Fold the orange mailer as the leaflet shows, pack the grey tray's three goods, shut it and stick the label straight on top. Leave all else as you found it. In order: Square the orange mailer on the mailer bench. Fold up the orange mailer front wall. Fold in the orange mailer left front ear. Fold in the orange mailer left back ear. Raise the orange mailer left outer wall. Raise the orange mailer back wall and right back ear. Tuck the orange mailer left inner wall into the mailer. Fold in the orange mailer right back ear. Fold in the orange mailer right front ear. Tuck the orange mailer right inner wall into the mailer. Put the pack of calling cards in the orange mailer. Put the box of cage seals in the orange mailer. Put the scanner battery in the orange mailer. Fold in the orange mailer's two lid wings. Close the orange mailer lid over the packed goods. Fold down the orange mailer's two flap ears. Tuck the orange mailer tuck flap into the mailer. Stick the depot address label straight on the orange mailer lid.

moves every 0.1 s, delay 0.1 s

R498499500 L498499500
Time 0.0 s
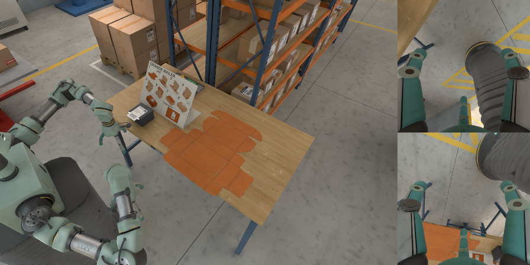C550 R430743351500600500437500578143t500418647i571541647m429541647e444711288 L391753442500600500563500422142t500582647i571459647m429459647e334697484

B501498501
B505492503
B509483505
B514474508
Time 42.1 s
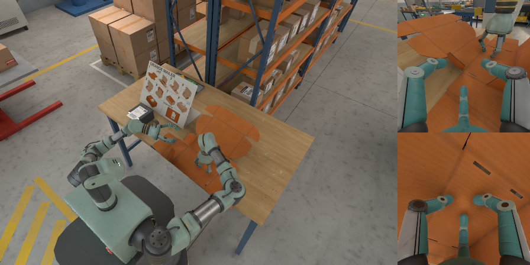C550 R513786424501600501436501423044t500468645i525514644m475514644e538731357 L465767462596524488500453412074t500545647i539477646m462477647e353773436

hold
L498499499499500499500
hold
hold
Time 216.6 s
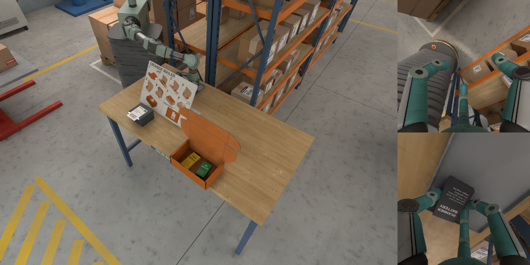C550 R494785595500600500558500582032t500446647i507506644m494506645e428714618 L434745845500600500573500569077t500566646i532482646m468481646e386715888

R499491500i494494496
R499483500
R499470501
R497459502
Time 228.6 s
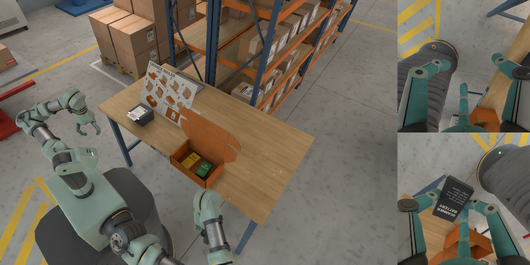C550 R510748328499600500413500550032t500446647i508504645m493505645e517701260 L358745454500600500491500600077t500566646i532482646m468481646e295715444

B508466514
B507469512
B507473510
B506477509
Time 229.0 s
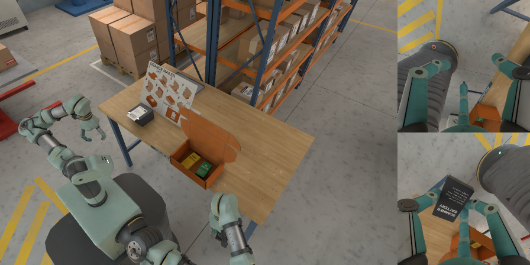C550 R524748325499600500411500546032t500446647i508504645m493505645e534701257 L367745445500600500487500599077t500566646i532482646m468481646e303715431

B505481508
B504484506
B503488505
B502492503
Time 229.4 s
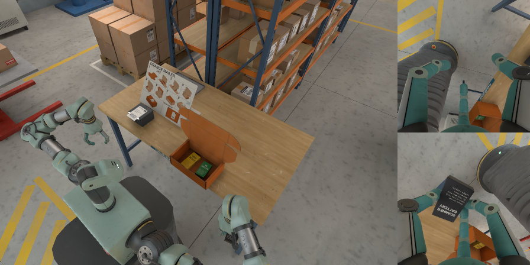C550 R531748324499600500410499544032t500446647i508504645m493505645e544701256 L372745440500600500485500599077t500566646i532482646m468481646e309715425

hold
hold
hold
R492500521500501500500
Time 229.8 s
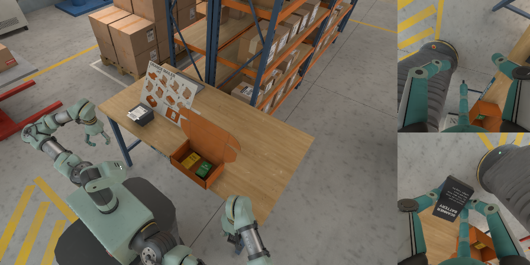C550 R534748323499600500410499543032t500446647i508504645m493505645e546701256 L373745438500600500484500599077t500566646i532482646m468481646e311715423

R486502541500503500500
R481504556500504500500
R479504559500504500500
R478503559501504500500
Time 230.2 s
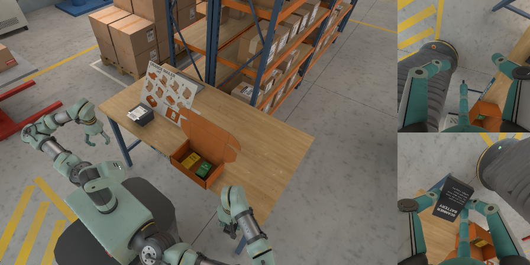C550 R531748333500600500411500545032t500446647i508504645m493505645e550694269 L373745438500600500484500599077t500566646i532482646m468481646e311715423

R478503558501504500500e505483570
R479503557501504500500e501486569
R480504558501504500500
R480504558501504500500
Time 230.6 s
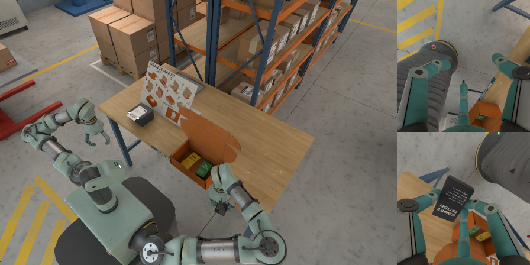C550 R523750357500600499414500550032t500446647i508504645m493505645e553688295 L373745439500600500484500599077t500566646i532482646m468481646e311715423

R480504558501504500500
R480503557501504500500
R480503557501503499500
R480503556501503499500
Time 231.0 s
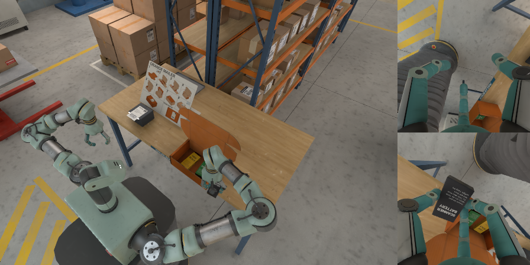C550 R516752377500600499416500554032t500446647i508504645m493505645e550687319 L373745439500600500484500599077t500566646i532482646m468481646e310715423

R480503557
R480504557
R481505556
R483510554
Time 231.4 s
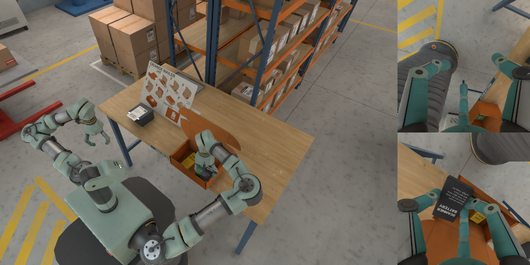C550 R508754401501600499418501557032t500446647i508504645m493505645e542687340 L373745439500600500484500599077t500566646i532482646m468481646e310715423

R487517549
R493533533
R499547515
R502549503
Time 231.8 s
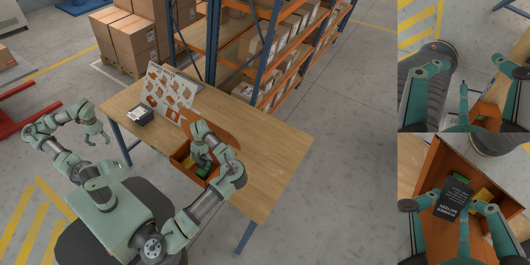C550 R503761420501600499418501557032t500446647i508504645m493505645e533693357 L373745439500600500484500599077t500566646i532482646m468481646e310715423

R502542498
R501530498
R500520498
R499510499
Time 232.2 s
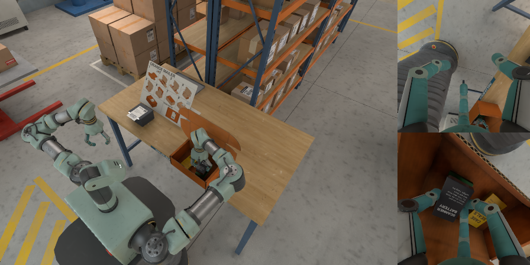C550 R504777421501600500418501557032t500446647i508504645m493505645e534704359 L373745439500600500484500599077t500566646i532482646m468481646e310715423

hold
hold
hold
hold
hold
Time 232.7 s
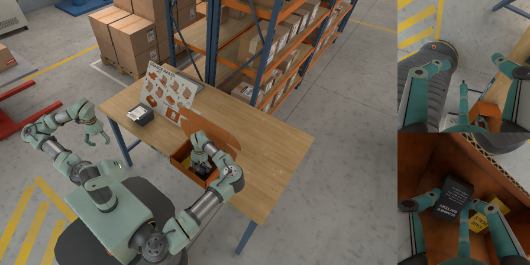C550 R504780421501600500418500557032t500446647i508504645m493505645e534706359 L373745439500600500484500599077t500566646i532482646m468481646e310715423

R501497498
R502497497
hold
hold
hold
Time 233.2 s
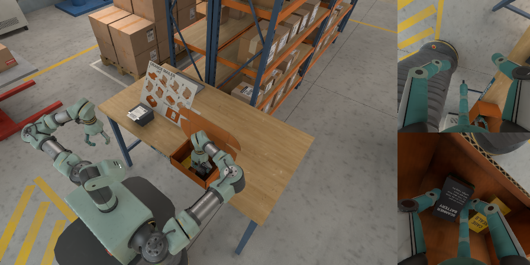C550 R504780420501600500418500557032t500446647i508504645m493505645e535705359 L373745439500600500484500599077t500566646i532482646m468481646e310715423

Rt500497500i503502500m497502500
Rt500491499
Rt500491499
Rt500492499i503501500m497501500
Rt500498501i503501500m497501500
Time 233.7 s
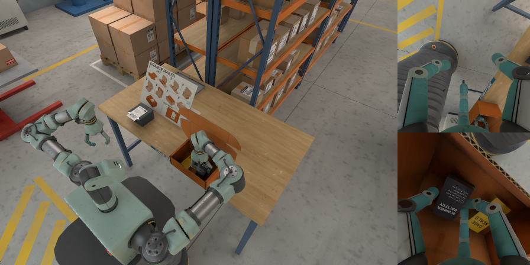C550 R504780420501600500418501557041t500438646i510506645m491506645e535705359 L373745439500600500484500599077t500566646i532482646m468481646e310715423

Ri503502500m497501500
Rt500502501i503502500m497501500
Rm497501499
Rt500501500i503502500m497501500
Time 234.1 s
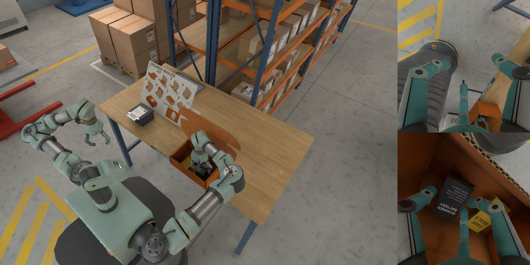C550 R504780420501600500418501557047t500436647i513508645m488507645e535705359 L373745439500600500484500599077t500566646i532482646m468481646e310715423

Ri503502500m497502500
Ri504502500m496502500
Ri504502500m496502500
Ri505503501m496502501
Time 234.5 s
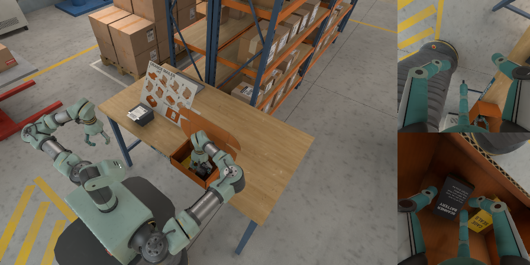C550 R504780420501600500418501557051t500437647i517510645m484509645e535705359 L373745439500600500484500599077t500566646i532482646m468481646e310715423

R500495498t500510500i512507502m487507502 L503497500t500488500i497501500m503502500
R499476497t500517500 L518492508500504497500t500481500
R498454495t500516500i507504501 L536486518499508494500t500483500
R497439493t500502500i499499499m501500499 L548482525499510491500t500487500
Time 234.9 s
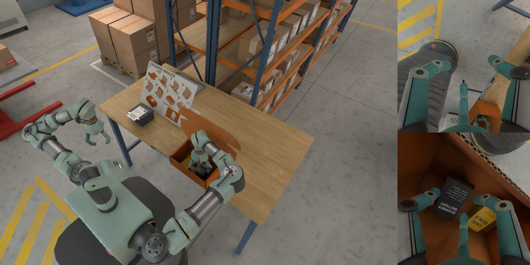C550 R504779420501600500418501557060t500443647i525514646m476513646e535704358 L373745439500600500484500599071t500559647i531482646m469482646e312714425

R499437488501498501500t500509499i484491494m516491494 L551481527499511491500t500488500
R503440478502494501500t500504500i501501500m499501500e505460476 L551480527499511491500t500488500
R508444468504490501500t500512500 L551480526499511491500t500494499i491506498m510505498
R511446462505488500500t500508499i499499500m501500500 L551480525499510490500t500498500i500500501m500500501
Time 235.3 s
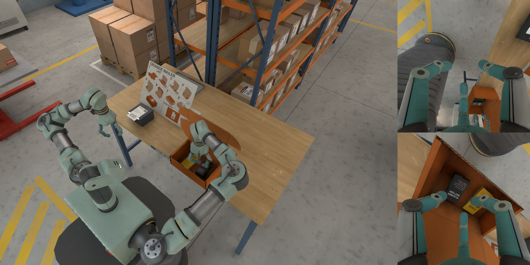C550 R504756417500600501416499555044t500457646i520512644m480512644e535689353 L393738450512599497499503600054t500538647i529483646m471483646e325711439

R512447460506488500500t500517495i481489491m519489491 L551480526499511490500t500493498i493504498m507504498
R512448460505488500500t500501500i502501501m498501501 L550481527499511491500t500498501i504498501m495497501
R512448461505487501500t500499501i510506503m490506503 L550481527499511491500t500500501
R512448462505487501500 L551481527499510491500t500502501m495497501
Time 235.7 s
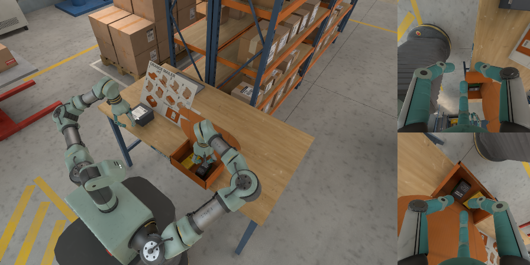C550 R507739405500600508410496543028t500470644i515509642m485509642e541678335 L410732458522597493512505599043t500532645i524486645m476486645e340709449

R512447462505487501500t500499501 L551481526499510490500
R512448461505487500500 L551481526499510490500
R512447460505487500500 L550481526499511491500
R512448460506488500500 L550481527499511491500
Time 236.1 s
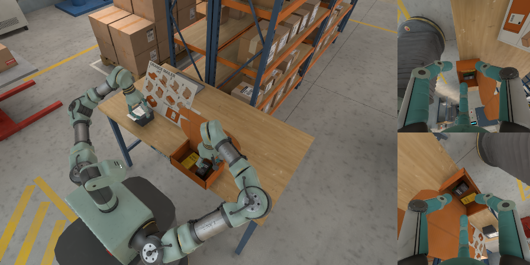C550 R512717389497599515403493525051t500466646i529517646m471517646e543670317 L432725469532594486527505596051t500534647i529483647m471483646e357706456

R512448461506488501500 L551481527500510491500
R512448461505487501500 L551481527500510490500
R513447461505487500500 L548482524500510491500
R514448461505487500500 L532487516500507494500
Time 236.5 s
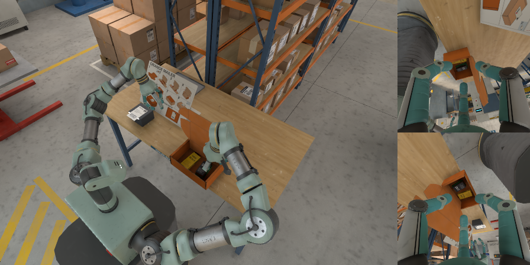C550 R516701377494597522401491511052t500466647i529517646m471517646e542665300 L449719478539590480539503592051t500534647i529483647m471483646e376701459

R516451461506487500500
R524458462505487500500
R533468465505487500500
R544488477505488500500 L499499499
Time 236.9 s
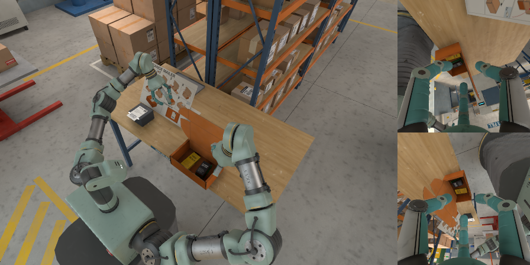C550 R523680361489595528401491491052t500466647i529517646m471517646e539662287 L460715483543587476547501588051t500534647i529483647m471483646e385697459

R550508492506487500500
R550525510505487500500
R545533524505487500500
R535536536506487499500
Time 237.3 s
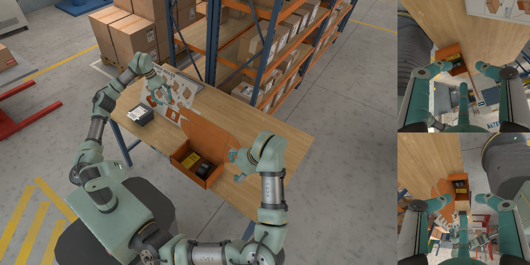C550 R539681357483593532404491475052t500466647i529517646m471517646e541667282 L460715483544587477546501589051t500534647i529483647m471483646e385697459

R527536542506488499500
R523536545506488500500
R523537545506488500500
R524537545506487500500e508517538
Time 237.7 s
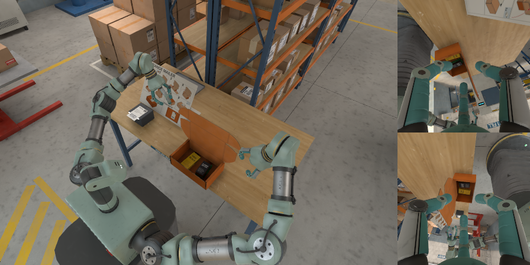C550 R552694371478591535409494459052t500466647i529517646m471517646e547674291 L460715483544587477546501589051t500534647i529483647m471483646e385698459

R524537545507487500500
R524537545507488500500
R523535543506489500500
R515523529504492499500
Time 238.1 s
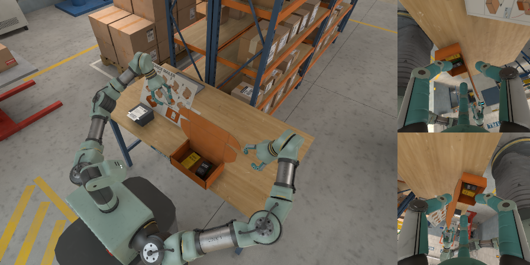C550 R561708388471588538417497444052t500466647i529517646m471517646e550681306 L460715483544587477546501589051t500534647i529483647m471483646e385698459

R506510513
hold
hold
hold
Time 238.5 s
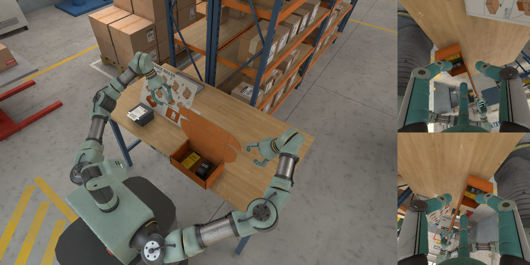C550 R565715397469587538422499438052t500466647i529517646m471517646e551684314 L460715484544587476546501589051t500534647i529483647m471483646e385698459

hold
hold
hold
R498499500
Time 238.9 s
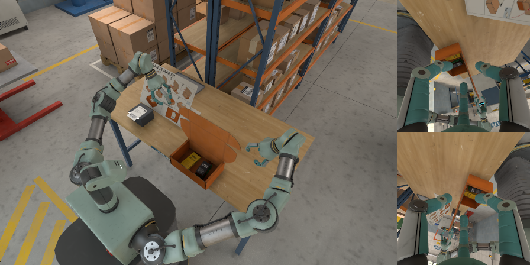C550 R565715396469587539421500438052t500466647i529517646m471517646e551684314 L460715483544587477546501589051t500534647i529483647m471483646e385698459

hold
hold
hold
R499500499
R499504498e499505504 L499503499e503503500
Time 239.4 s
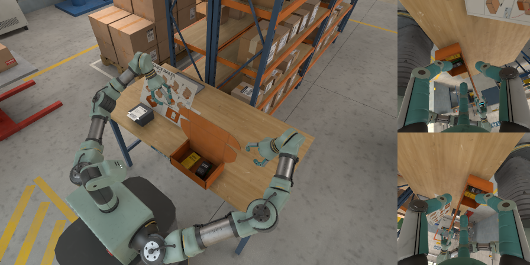C550 R565715396469587539421500438052t500466647i529517646m471517646e551684314 L460715483544587477546501589051t500534647i529483647m471483646e385698459

R499511498e499513504 L499511499e503511500
R499519498e500521505 L499520499e503520500
R499526499e501527504 L499527498e503527501
R499529499e501528503 L500528499e502528501
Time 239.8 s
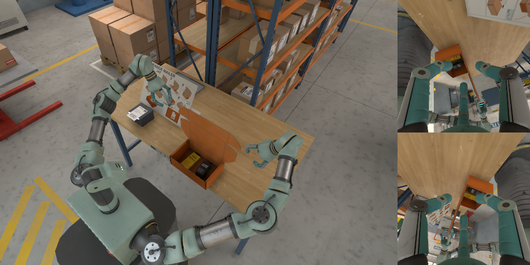C550 R565719396469587539421500438052t500466647i529517646m471517646e551688314 L459719484544587477546500589051t500534647i529483647m471483646e385701459

R499526499e500526504 L499525499e503526500
R498524499e499526504 L499524498e503525500
R498523499e499526505 L499524498e503525500
R499523499e499526505 L499523498e504525500
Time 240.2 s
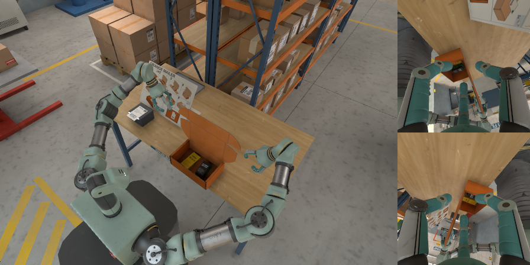C550 R565728396469587539421500438052t500466647i529517646m471517646e551698313 L460728484544587477546501589051t500534647i529483647m471483646e384711459

R499520499e498524506 L499520499e505522500
R499513499e497519507 L500514499e506517499
Re498510506
hold
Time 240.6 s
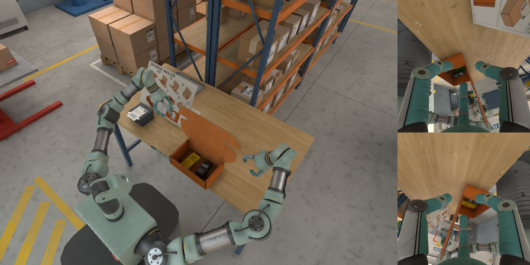C550 R565737396469587539421500438052t500466647i529517646m471517646e551706314 L459738484544587477546501589051t500534647i529483647m471483646e385720459

hold
hold
L499500499
hold
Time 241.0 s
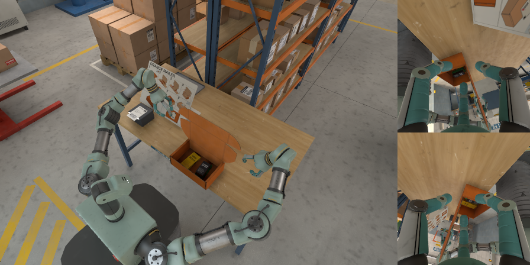C550 R565737396469587539421500438052t500466647i529517646m471517646e551707314 L460738483544587477546501589051t500534647i529483647m471483646e385720458

R495500502500501501500 L503499496
R485501510 L514499487
R476502518500502501500 L525499479499500499500
R472501522 L530499475
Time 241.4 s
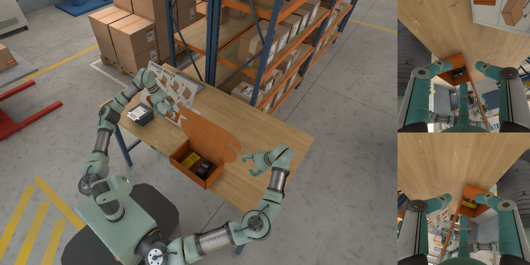C550 R563738398469587539421499439052t500466647i529517646m471517646e551707314 L461738482544587477546501589051t500534647i529483647m471483646e386720459

R472500521 L528499477
R473499519 L525499478
R475499518 L523498479
R475499518 L523499479
